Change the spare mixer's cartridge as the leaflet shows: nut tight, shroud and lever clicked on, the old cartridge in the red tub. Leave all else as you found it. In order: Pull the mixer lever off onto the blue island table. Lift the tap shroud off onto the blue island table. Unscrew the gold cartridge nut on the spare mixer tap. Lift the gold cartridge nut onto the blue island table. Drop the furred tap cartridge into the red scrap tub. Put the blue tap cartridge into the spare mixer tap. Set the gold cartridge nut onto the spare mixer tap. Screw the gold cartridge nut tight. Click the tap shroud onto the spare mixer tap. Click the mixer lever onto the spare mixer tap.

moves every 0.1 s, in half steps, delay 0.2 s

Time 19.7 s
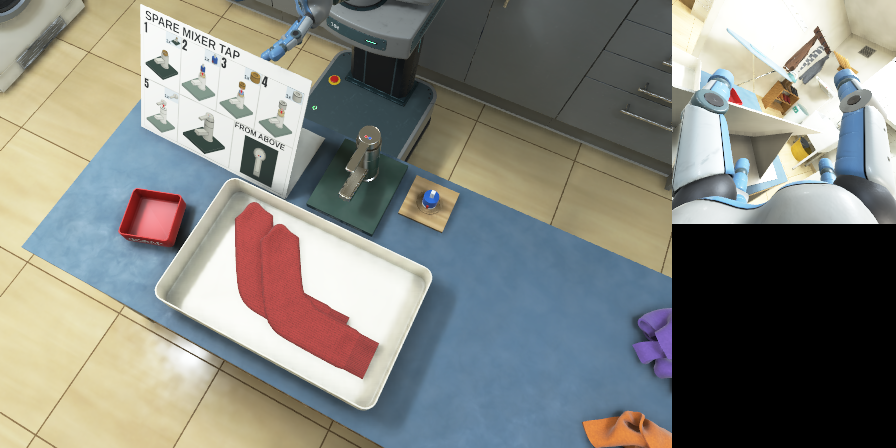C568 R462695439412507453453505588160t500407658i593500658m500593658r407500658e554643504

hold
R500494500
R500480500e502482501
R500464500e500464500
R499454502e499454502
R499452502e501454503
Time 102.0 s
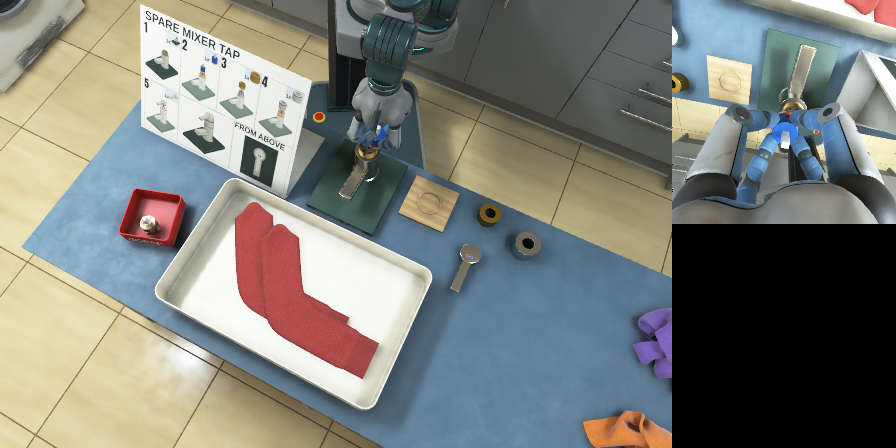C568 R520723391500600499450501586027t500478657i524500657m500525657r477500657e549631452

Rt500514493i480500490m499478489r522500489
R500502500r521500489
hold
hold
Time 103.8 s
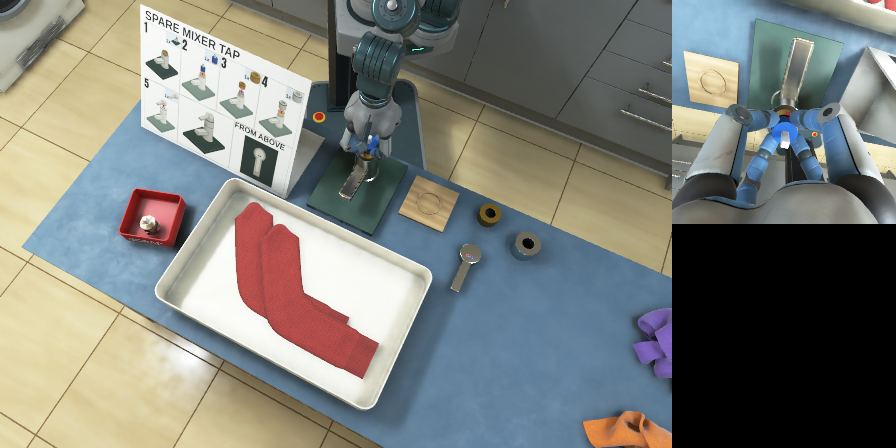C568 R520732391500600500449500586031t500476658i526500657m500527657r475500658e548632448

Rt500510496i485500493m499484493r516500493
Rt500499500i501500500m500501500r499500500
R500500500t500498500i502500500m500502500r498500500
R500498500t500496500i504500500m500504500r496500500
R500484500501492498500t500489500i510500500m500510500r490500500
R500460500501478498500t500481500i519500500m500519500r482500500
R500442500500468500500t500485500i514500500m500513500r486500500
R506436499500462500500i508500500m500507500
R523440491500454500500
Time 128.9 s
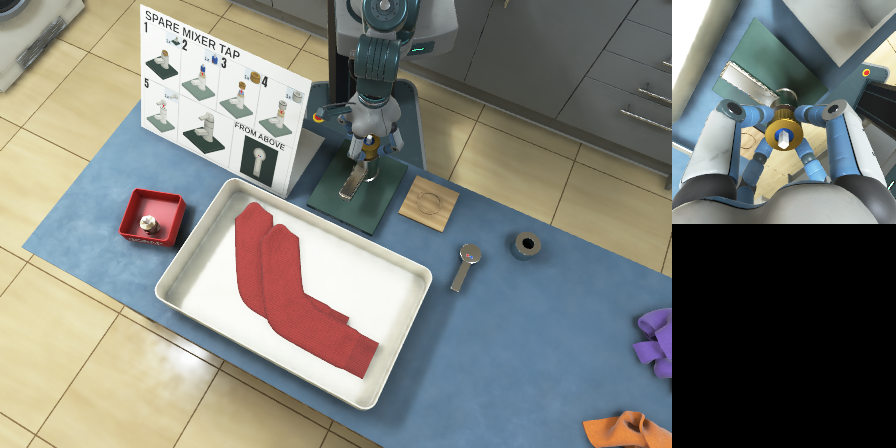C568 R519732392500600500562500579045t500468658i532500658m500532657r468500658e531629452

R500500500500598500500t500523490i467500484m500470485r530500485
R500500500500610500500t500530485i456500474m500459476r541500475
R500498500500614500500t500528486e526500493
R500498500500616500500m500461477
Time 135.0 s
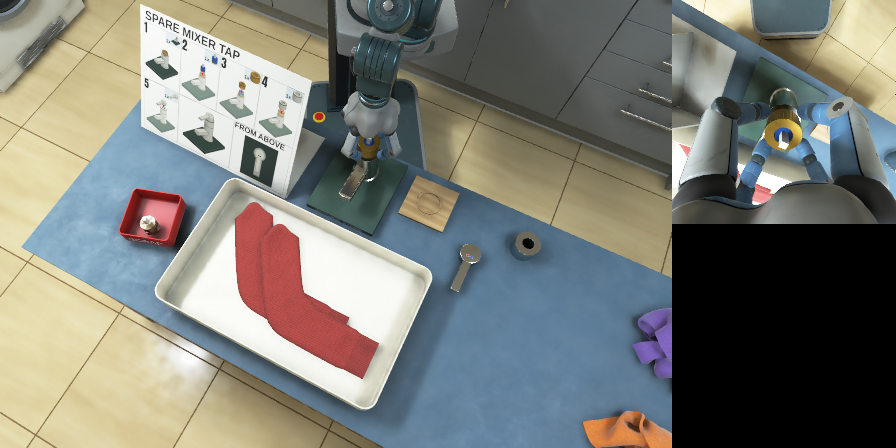C568 R519732392500600500590500456055t500463658i537500657m500537657r463500657e539630450

R500500500500386500500
R499500502500386500500
R499500502500386500500
R500498500500388500500
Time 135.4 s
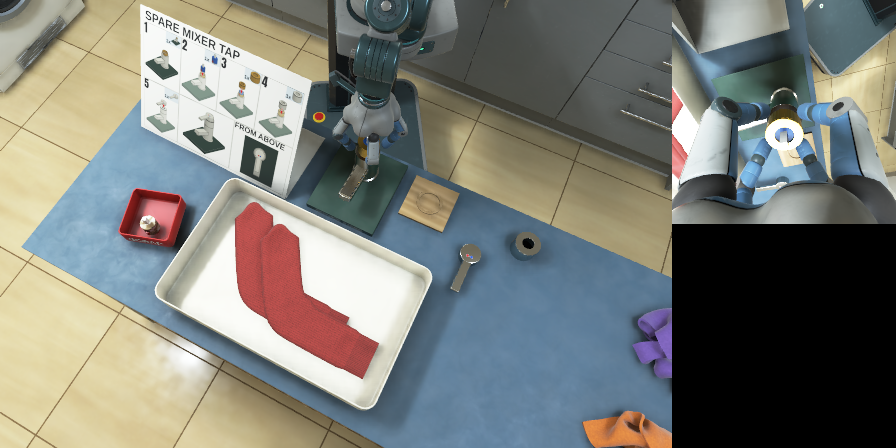C568 R519732392500600500596500527055t500463658i537500657m500537657r463500657e535629451

R500500500500402500500e488500504
R500500500500422500500
R500500500500454500500
hold
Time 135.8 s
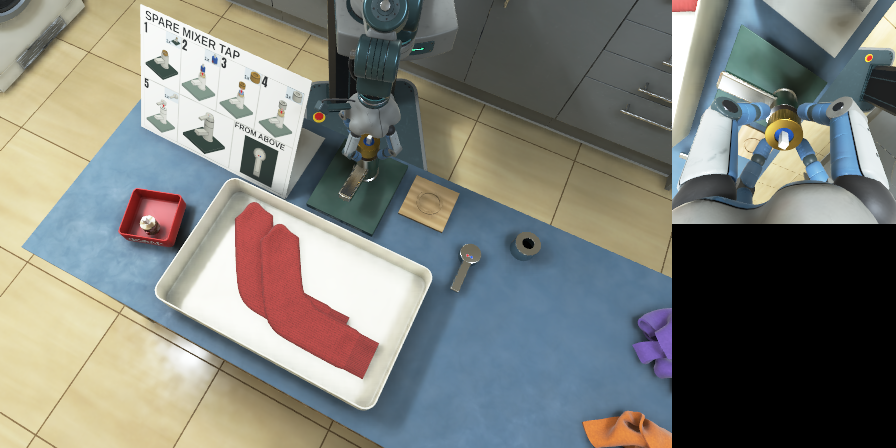C568 R519732392500600500555500583055t500463658i537500657m500537657r463500657e532629452

hold
hold
hold
R500500500
R500502500
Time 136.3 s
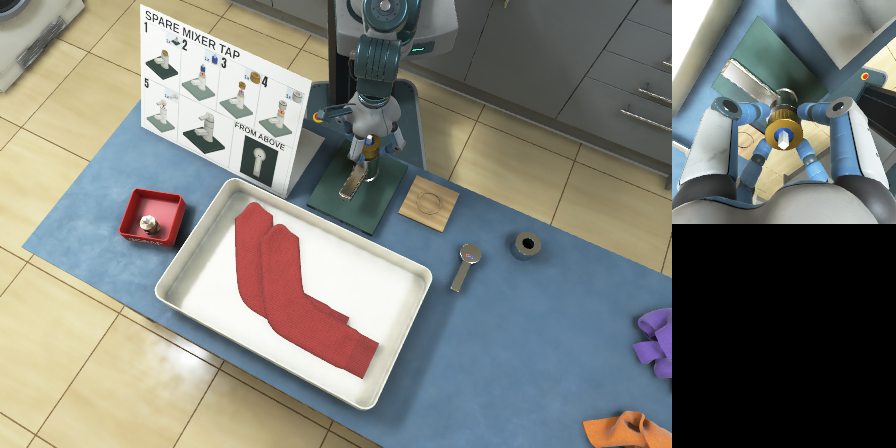C568 R519732392500600500549500587055t500463658i537500657m500537657r463500657e531629452

hold
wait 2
R500500500500502500500t500506500i495500500m500496501r505500500
R500500500500504500500
R500500500500508500500t500506499i495500500m500496500r505500500
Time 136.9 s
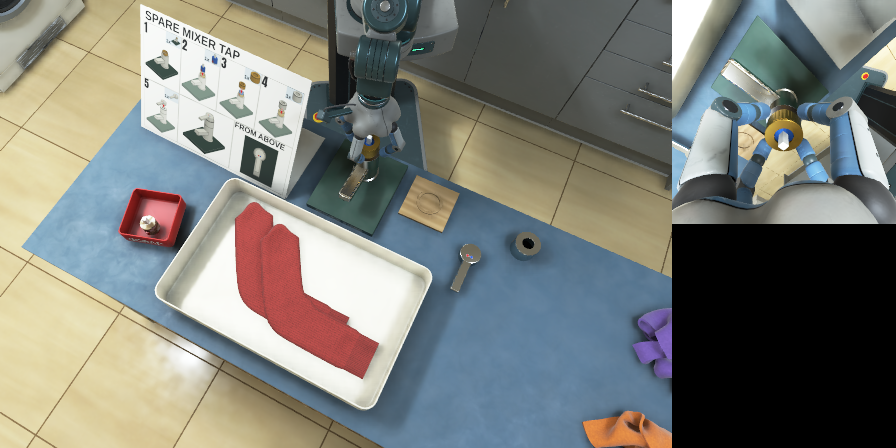C568 R519732392500600500549500587054t500463658i537500657m500537657r463500657e531629452

R500500500500514500500t500506500i495500500m500495500r505500500
R500500500500538500500t500501500i495500500m500494500r505500500
R500500500500564500500t500505498i493500497m500493497r507500497
R500500500500588500500t500516492i477500489m500477489r523500489
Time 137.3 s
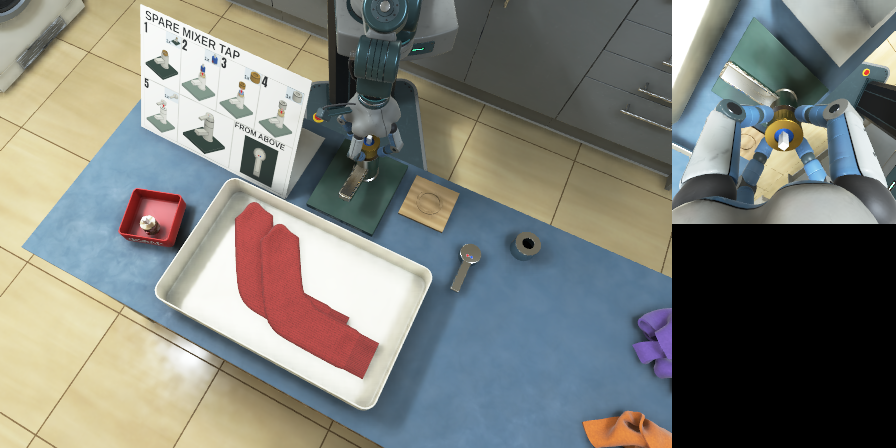C568 R519732392500600500557500582044t500469658i532500658m500533658r468500658e532629452

R500500500500604500500t500526487i463500479m500463479r537500479
R500498500500614500500t500528485i459500475m500459475r541500475
R500498500500616500500
R500498500500614500500
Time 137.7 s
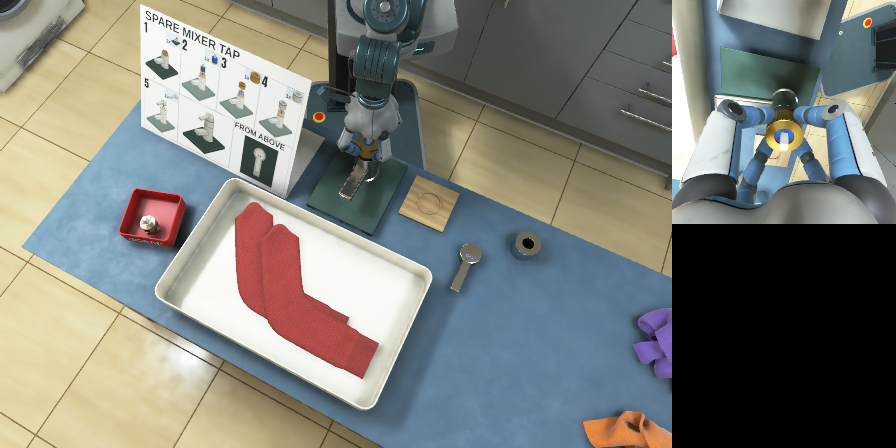C568 R519733392500600500596500529041t500471657i530500657m500531657r470500657e535629451

R500498500499614502500
R500498500500614500500
R500498500500614500500e522502493
R501498498500614500500
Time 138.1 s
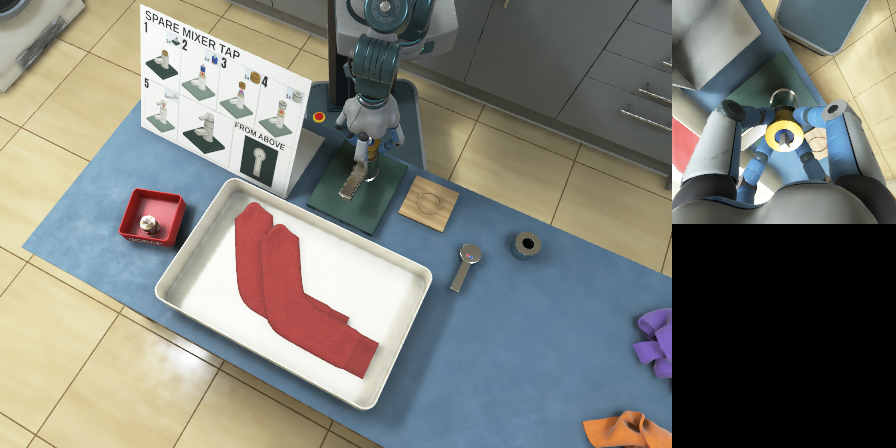C568 R519733392500600500586500449040t500471657i530500657m500530657r470500657e538630450

R501498498502616501500
R501498498500614500500
R500498500500614500500
R500498500500614500500
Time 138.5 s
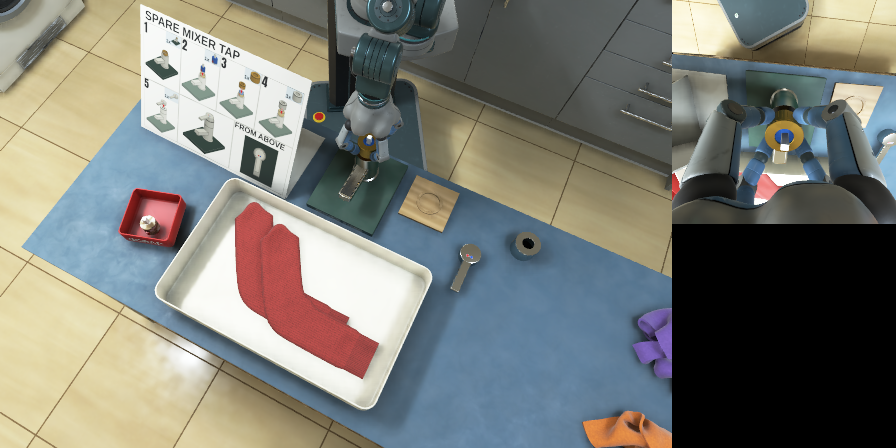C568 R519733392500600500519500402040t500471657i530500657m500530657r470500657e542630449

R498498499500614500500
R498498499500614500500
R498498499500616500500
R498498499500616500500
